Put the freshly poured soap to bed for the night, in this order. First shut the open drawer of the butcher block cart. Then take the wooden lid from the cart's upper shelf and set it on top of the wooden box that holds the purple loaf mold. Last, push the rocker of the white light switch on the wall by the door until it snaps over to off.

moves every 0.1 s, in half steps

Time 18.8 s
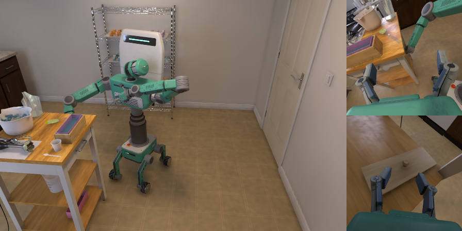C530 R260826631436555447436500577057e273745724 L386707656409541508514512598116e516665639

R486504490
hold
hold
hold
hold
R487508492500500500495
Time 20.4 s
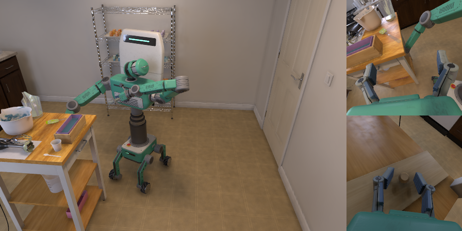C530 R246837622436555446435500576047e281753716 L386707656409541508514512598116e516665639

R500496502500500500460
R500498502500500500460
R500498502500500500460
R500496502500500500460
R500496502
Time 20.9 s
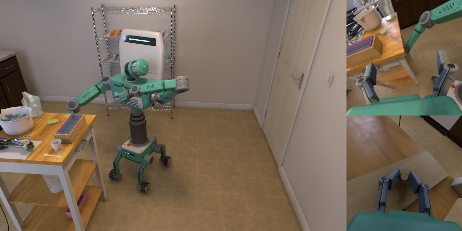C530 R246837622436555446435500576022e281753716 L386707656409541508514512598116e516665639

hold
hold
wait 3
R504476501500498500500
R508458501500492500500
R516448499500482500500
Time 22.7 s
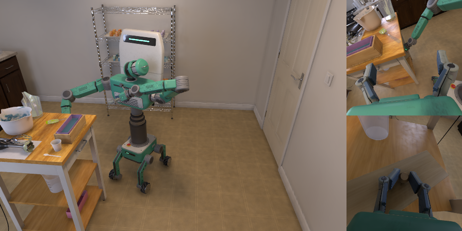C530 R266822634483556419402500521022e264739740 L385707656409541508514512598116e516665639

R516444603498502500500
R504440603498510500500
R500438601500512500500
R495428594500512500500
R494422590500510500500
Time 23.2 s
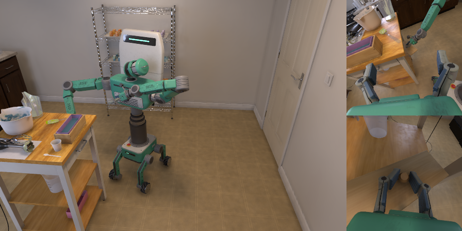C530 R267806660476555420404500528022e258728766 L385707656409541508514512598116e516665639

R492416586
R491412582
R490408579
R490404575500498500500
R491402568500496500500
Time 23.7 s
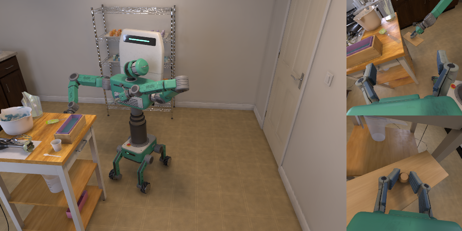C530 R265783680476555420404500528022e263722798 L385707656409541508514512598116e516665639

R488400567500494500500
R488398563500492500500
R487394561500492500500e551508581
R490392554500490500500e545498564
R496390549500486500500
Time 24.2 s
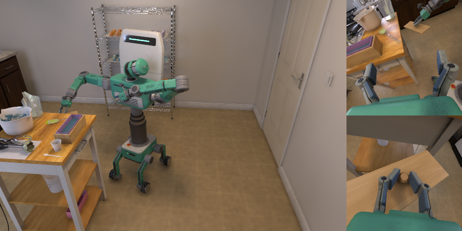C530 R262757695483555418402500521022e277725823 L385707656409541508514512598116e516665639

R506386538500480500500
R516384526500476500500
R529384505500472500500
R541386487500466500500
R553396467500462500500
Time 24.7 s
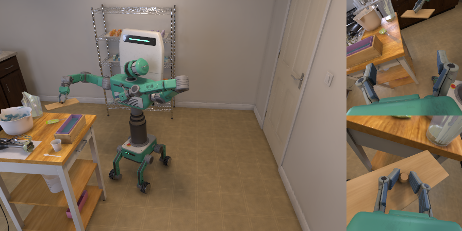C530 R268729698503555417400500497022e278725824 L385707656409541508514512598116e516665639

R563406449500460500500
R569420436500460500500
R572432428500460500500
R570444420500462498500
R567450414500464498500
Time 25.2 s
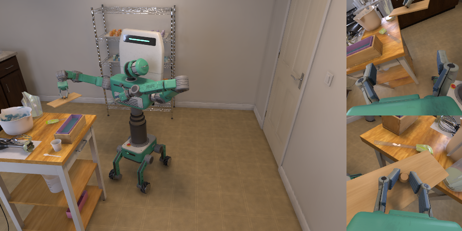C530 R285712680532556423407501462022e265715802 L385707656409541508514512598116e516665639

R564456409498468500500e468456386
R560460405498472500500
R555466402498474500500
R549468399498476500500
R544474396500480500500
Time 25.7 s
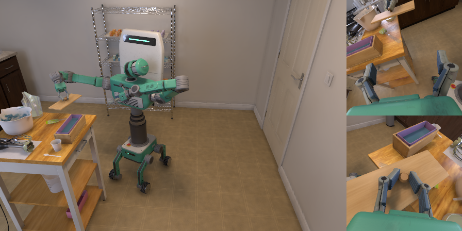C530 R298703654550555433420500440022e259704771 L385707656409541508514512598116e516665639

R540476394500482500500
R536480393498484500500
R533482389498486500500
R529486388498488500500
R527486388498490500500
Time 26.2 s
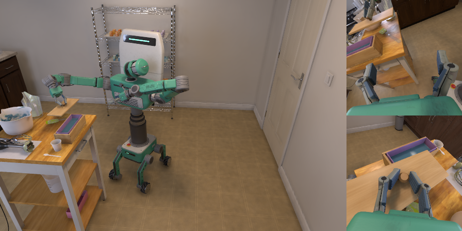C530 R307699624559555441429501429022e265698739 L385707656409541508514512598116e516665639

R523490389498492500500
R521490389498492500500
R516494398498494500500
R514496409500496500500
R507496432
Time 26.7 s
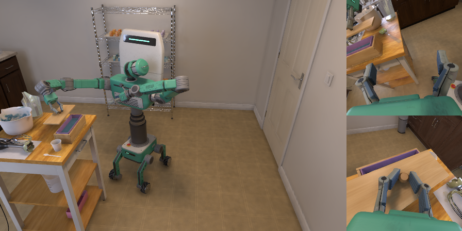C530 R312699598564555446435501424022e282696710 L386707655409541508514512598116e516665639

R505496455498500502500
R499494480
hold
hold
hold
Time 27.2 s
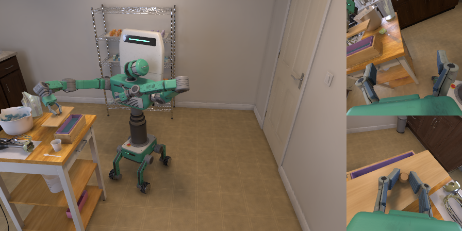C530 R312698593563555446435500424022e289695703 L386707656409541508514512598116e516665639

hold
hold
hold
R499496506
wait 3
R520502501
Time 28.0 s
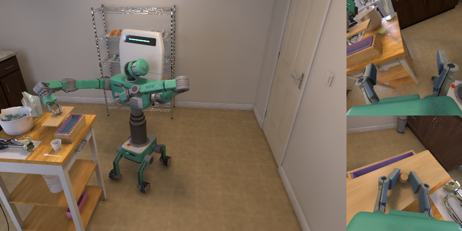C530 R312698593563555446435500424022e289695703 L386707656409541508514512598116e516665639

R540508498502500498500
R558518495
R562524494
R552530496
R536530498502500500500
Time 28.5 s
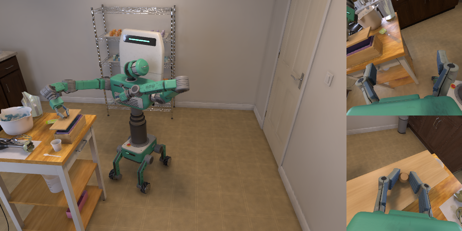C530 R325704591563555446435501424022e288697702 L386707656409541508514512598116e516665639

R520524501
R511518502
R503514504
R500510502
R500504502
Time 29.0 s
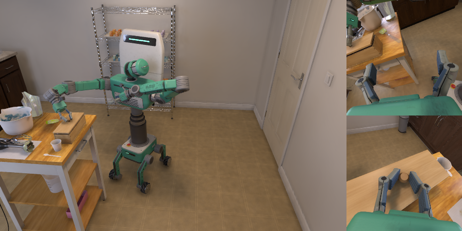C530 R328710591563556446435502424022e288700702 L386707656409541508514512598116e516665639

hold
hold
R501500504500500500528
hold
hold
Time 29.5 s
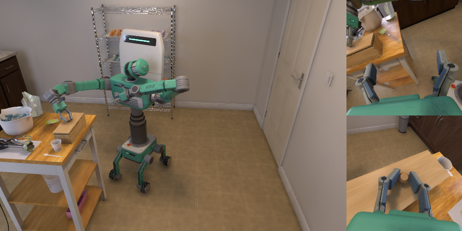C530 R328710591563556446435502424024e288700702 L386707656409541508514512598116e516665639

hold
hold
hold
R495484507
R488462516
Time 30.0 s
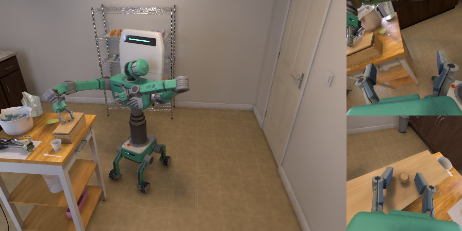C530 R327708591563556447435502424050e287700703 L386707655409541508514512598116e516665639

R482436527498506500500
R484414539498512502500
R489400546498518502500
R500398549500524500500
R508400551500530500500
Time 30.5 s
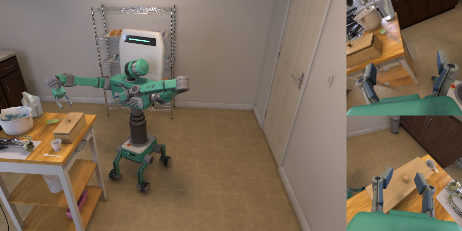C530 R325686601554556437424501435050e283688712 L386707656409540508514512598116e516665639

R516402552500532500500
R522404551498534500500
R526408550498536500500
R526408550500538500500
R529406552500538500500
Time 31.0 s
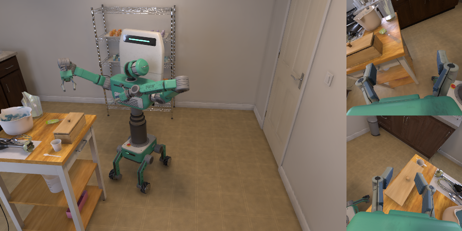C530 R330665613534555424409500459050e285668727 L386707656409541508514512598116e516665639

R529406552500538500500
R529406554500536500500
R527412552500534500500
R524422547500532500500
R518436538500526500500
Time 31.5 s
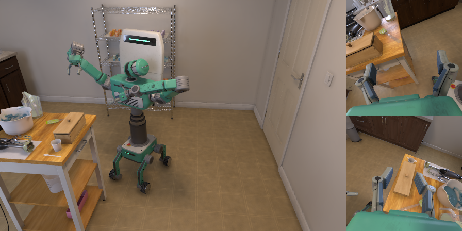C530 R338640627506555417400500492050e297650738 L386707656409540508514512598116e516665639

R513454528500518502500
R505472519500510500500
R500488510500504500500
hold
hold
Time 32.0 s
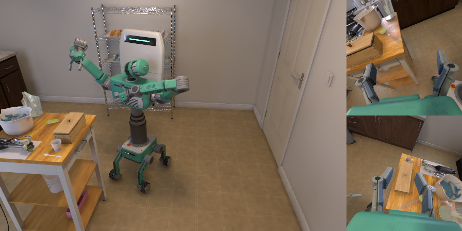C530 R339636630501555417400500499050e302645740 L386707656409541508514512598116e516665639

hold
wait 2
B501503502
B502507506
R502496502 B503513511
B504518516
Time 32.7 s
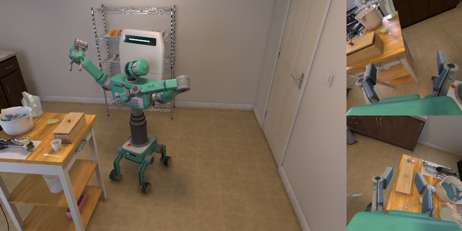C530 R341636627502555417400500497050e304645737 L388707654409541506512512598116e520665639

B505523521
B506528525
B506533529
B507537534
B508541539
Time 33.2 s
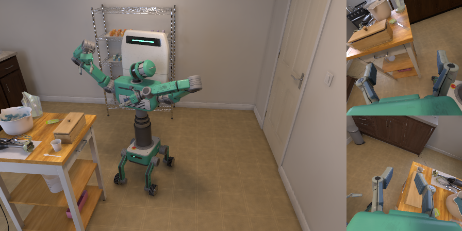C530 R362636613509555417401500489050e318645717 L406707644409541499504512599116e542665640

B510545542
B510550545
B510554549
B511558553
B512561556
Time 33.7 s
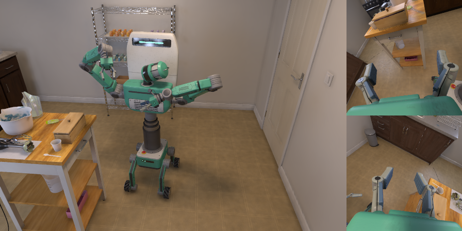C530 R410636589524555420404500471050e345645685 L447707627410541482486512598116e578665647

B512564559
B512567561
B512569563
B513572565
B513573567
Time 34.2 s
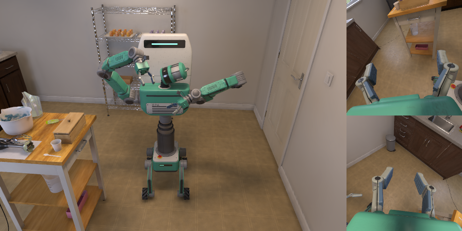C530 R473636571541555428413500450050e388645650 L501707616417541463464512593116e624665665

B513575568
B513576569
B513577570
B513577571
B513578571
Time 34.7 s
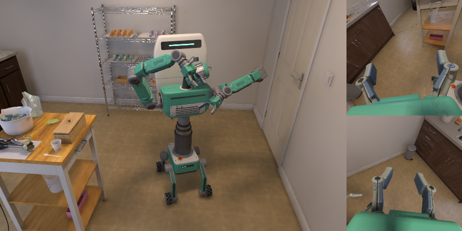C530 R546636568558555440428500430050e444645624 L563707619429541443442512581116e669665697

R501496504 B513577570
B513576569
B513575569
B513573567
B512571565
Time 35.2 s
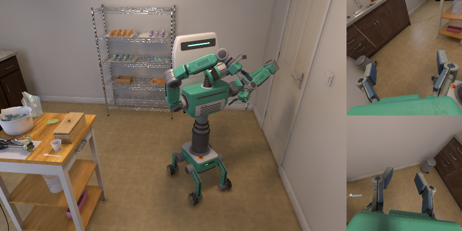C530 R619636584571556456448500415050e505645613 L622707638445540427424512564116e705665740

B512570564
B512568562
B512565559
B512561556
B511558553
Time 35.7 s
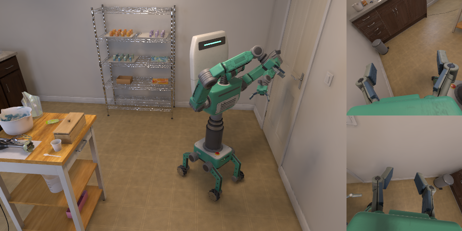C530 R677636613579556473468499405050e560645616 L668707666462540417412512546116e727665784

B510554550
B510551547
B509547543
B508543539
B508538535
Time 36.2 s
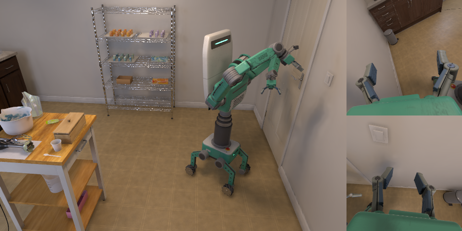C530 R716636643582556486484499401050e599645626 L698707693477540412406512531116e737665819

B507533531
B506528526
B505523522
B504518517
B503513512
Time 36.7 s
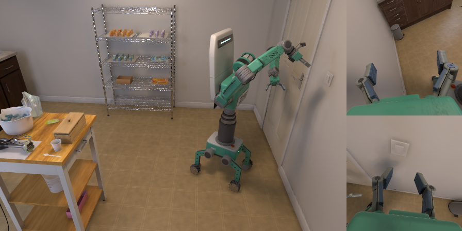C530 R734636661583555494493499400050e620645634 L712707710485540410403512522116e739665838

B502508507
hold
hold
hold
hold
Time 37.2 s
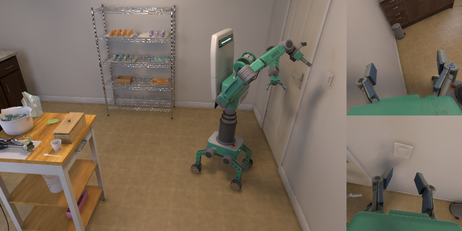C530 R736636664583555495494500400050e623645635 L714707712486541410403512521116e740665841

hold
hold
hold
hold
hold
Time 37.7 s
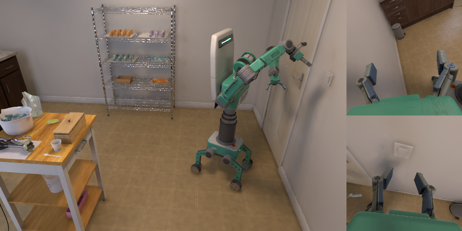C530 R737636664583555495494500400050e624645635 L714707713486540410403512521116e740665842

R500500500500500500460
R516518501500500500460
R537542502500500500460
R557566503
R572576505500500500460
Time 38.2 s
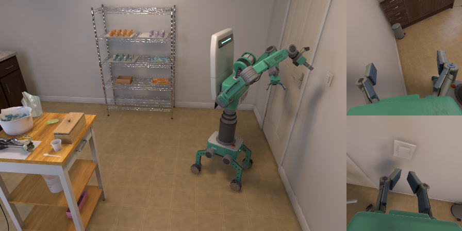C530 R746646665583556495494500400010e628647635 L714707712486541410403512521116e740665841

R580578505
R585570503502500498500
R587548498
R583528497
R566510497
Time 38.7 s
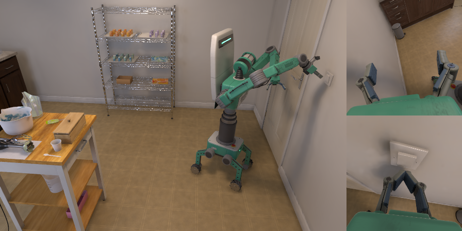C530 R769660665583556495494500400000e645654639 L714707712486541410403512521116e740665841

R548500496
R530494495
R519496495
R516498497
R516496497
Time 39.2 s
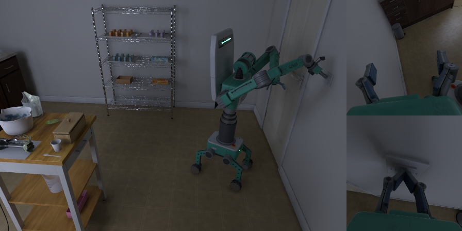C530 R776660664583555495494500400000e653657644 L714707713486541410403512521116e740665841

R512498498
hold
hold
R478496500500500500497
R448492502500500500540
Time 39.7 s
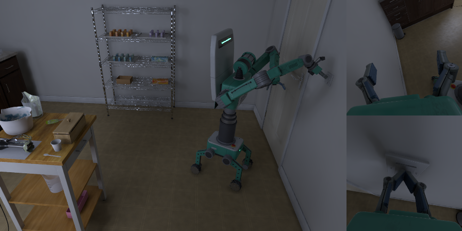C530 R774660664583556495494500400000e653657644 L714707712486540410403512521116e740665841

R412480506500500500540
R390466507500500498540
R392460507500500500540
R410460504500500502540
R434468504500500502540
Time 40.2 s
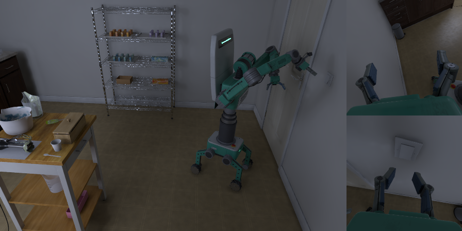C530 R751652666583555495494500400040e634649635 L714707712486541410403512521116e740665841

R454474503
R476486502
hold
hold
hold
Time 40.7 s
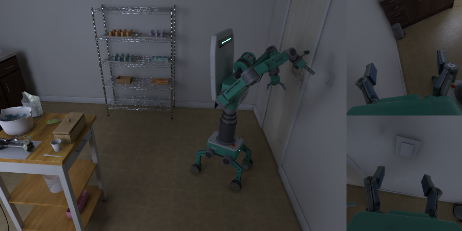C530 R747650666583555495494500400080e630648634 L714707712486541410403512521116e740665841

hold
hold
R496496499
hold
hold
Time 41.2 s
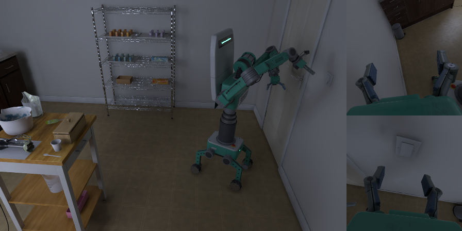C530 R747650666583555495494500400080e629648634 L714707712486541410403512521116e740665841

hold
hold
hold
hold
hold
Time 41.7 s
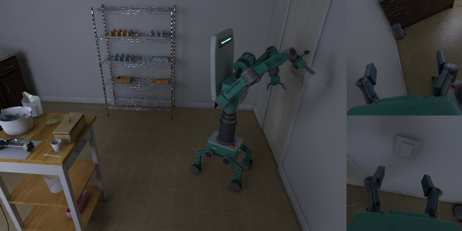C530 R747650666583555495494500400080e629648634 L714707712486540410403512521116e740665841

done
